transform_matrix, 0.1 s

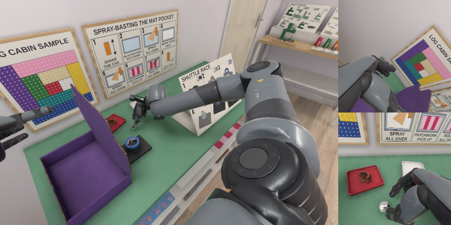R 624 -325 67, 9 45 -89, 86 -48 -16, 12, tips 17 27 123, 25 66 125, 6 44 75, -13 41 67. L 531 -6 350, 53 -78 -32, -66 -62 42, 96, tips 17 13 122, 29 -106 123, 6 -107 125, -18 -107 121. Base. Camera 111 -58 604, 54 -52 -66, -69 -72 0
right matrix: 0.499 0.861 0.093 0.624 0.750 -0.483 0.451 -0.325 0.434 -0.156 -0.887 0.067; gripper: 0.012; thumb: 0.017 0.027 0.123; index: 0.025 0.066 0.125; middle: 0.006 0.044 0.075; ring: -0.013 0.041 0.067
left matrix: 0.534 -0.655 0.535 0.531 0.016 -0.625 -0.781 -0.006 0.846 0.425 -0.323 0.350; gripper: 0.096; thumb: 0.017 0.013 0.122; index: 0.029 -0.106 0.123; middle: 0.006 -0.107 0.125; ring: -0.018 -0.107 0.121
base: 0.000 0.000 0.000

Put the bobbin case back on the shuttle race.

right matrix: 0.523 0.845 0.114 0.630 0.729 -0.512 0.453 -0.316 0.441 -0.154 -0.884 0.058; thumb: 0.017 0.026 0.123; ring: -0.013 0.041 0.066
left matrix: 0.534 -0.655 0.535 0.531 0.016 -0.625 -0.781 -0.006 0.846 0.425 -0.323 0.349
